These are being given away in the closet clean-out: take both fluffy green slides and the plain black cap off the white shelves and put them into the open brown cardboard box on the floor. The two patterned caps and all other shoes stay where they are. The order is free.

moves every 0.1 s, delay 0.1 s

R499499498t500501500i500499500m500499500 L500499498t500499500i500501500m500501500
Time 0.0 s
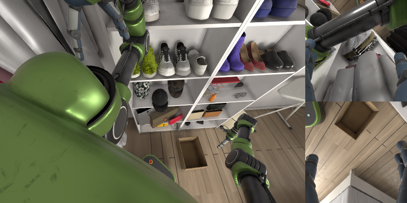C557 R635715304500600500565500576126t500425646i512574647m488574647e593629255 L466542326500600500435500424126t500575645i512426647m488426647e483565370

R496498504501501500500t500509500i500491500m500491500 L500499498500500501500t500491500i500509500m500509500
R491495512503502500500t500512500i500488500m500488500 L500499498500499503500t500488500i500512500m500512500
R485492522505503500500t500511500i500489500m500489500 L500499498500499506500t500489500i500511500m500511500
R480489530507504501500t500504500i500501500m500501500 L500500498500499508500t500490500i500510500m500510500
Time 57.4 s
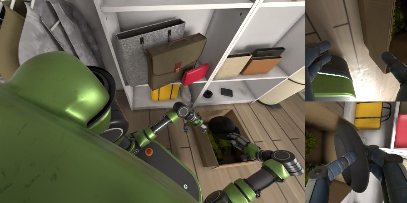C557 R621674297450540577479408534000t500493644i512508646m488507646e572653218 L571680308526594479594470483085t500552645i512450647m488450647e469656279

R515542501495490508500
R511534511497491507500
R507528517498493506500
R504526518499495505500
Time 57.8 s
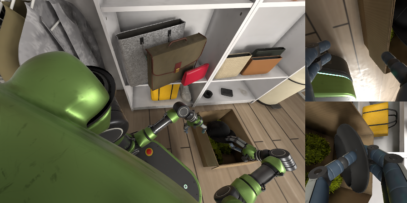C557 R626688296438538569484408537000t500493644i512508646m488507646e582649223 L570680308526594479594470483085t500552645i512450647m488450647e469656279

R502526516500496503500
R500526511
R500526506
R499523502t500516492
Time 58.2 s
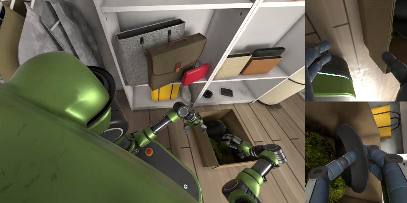C557 R627697301432535565487408537000t500493644i512508646m488507646e589644229 L570680308526594479594470482085t500552645i512450647m488450647e469656279

R499519500
R499511500
R500505500
hold
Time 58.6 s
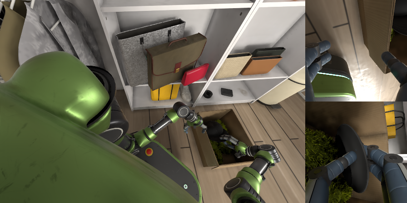C557 R627704302432535565487408537000t500493644i512508646m488507646e591643230 L570680308526594479594470483085t500552645i512450647m488450647e469656279

hold
hold
R500500500499500500500t500512495i500483491m500486493
R501500500499500499500t500504499i500494498m500495498
R502500499498500498500t500499500i500501500m500501500
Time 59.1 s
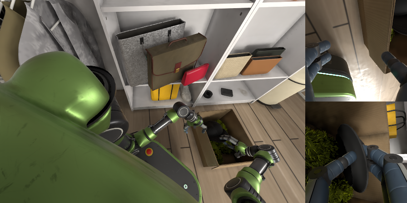C557 R627705302433536564486408537000t500493644i512508646m488507646e591643230 L570680308526594479594470483085t500552645i512450647m488450647e469656279

R503501498497501496500t500498500i500502500m500502500
R504502497495500494500t500497499i500503499m500503499
R505503497494500491500t500496499i500504499m500503499
R507504497493500489500t500486501i500512500m500513500
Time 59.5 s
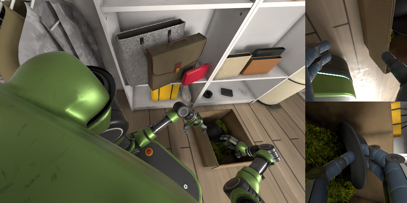C557 R628706301435542563482410541004t500489644i512511646m488510646e591644230 L570680308526594479594470482085t500552645i512450647m488450647e469656279

R508505495492500488500t500477501i500520500m500520500
R511505494491500487500t500480501i500519500m500519500
R513504493490500486500i500513500m500513500
R516503492489500484500t500496500
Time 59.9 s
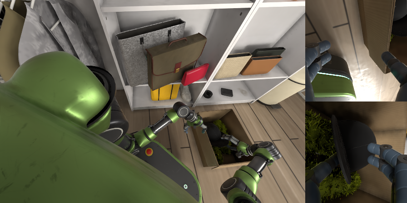C557 R631708300441556558470418549044t500468645i512529646m488529646e588645230 L570680308526594479594470482085t500552645i512450647m488450647e469656279

R517501490488499483500
R519498489488499483500
R520495489488500485500
R521491489489500487500
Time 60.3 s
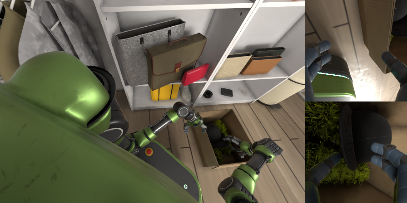C557 R638709296453573550456432558049t500466645i512533646m488533646e586646230 L570680308526594479594470483085t500552645i512450647m488450647e469656279

R520486489491500489500
R520479489494500492500
R518472490498500495500
R516464491502498499500
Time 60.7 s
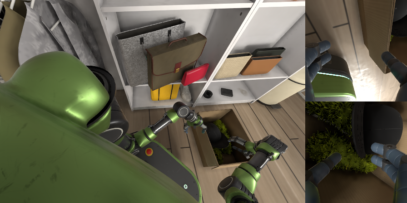C557 R645704293462582542449443564050t500466645i512533646m488533646e586646231 L570680308526594479594470483085t500552645i512450647m488450647e469656279

R514458492506497501500
R512452493509496504500
R509449494512495506500
R507446495514495507500
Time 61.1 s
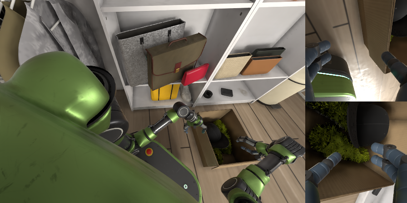C557 R649690290460579547448438559050t500466645i512533646m488533646e589645230 L570680308526594479594470483085t500552645i512450647m488450647e469656279

R506446496514495507500
R505449496513496507500
R503454497512497506500
R501465498510498506500
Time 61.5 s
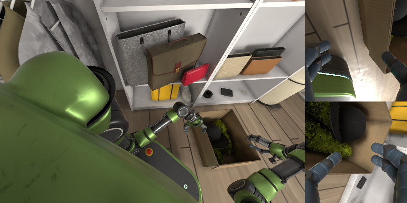C557 R651673289451568555450426546050t500466645i512533646m488533646e594642228 L570680308526594479594470483085t500552645i512450647m488450647e469656279

R501474499507499505500
R500485500
R500493500502500502500
hold
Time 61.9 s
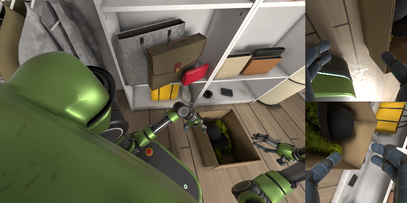C557 R651665289448561560454421540050t500466645i512533646m488533646e597641228 L570680308526594479594470482085t500552645i512450647m488450647e469656279

hold
hold
hold
hold
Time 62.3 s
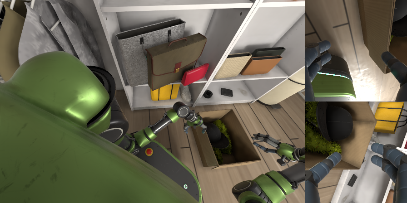C557 R651665289447560560454420539050t500466645i512533646m488533646e597641228 L570680308526594479594470482085t500552645i512450647m488450647e469656279

hold
hold
hold
hold
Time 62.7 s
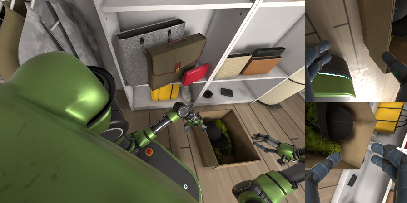C557 R651665289447560560454420539050t500466645i512533646m488533646e597641228 L570680308526594479594470482085t500552645i512450647m488450647e469656279

done
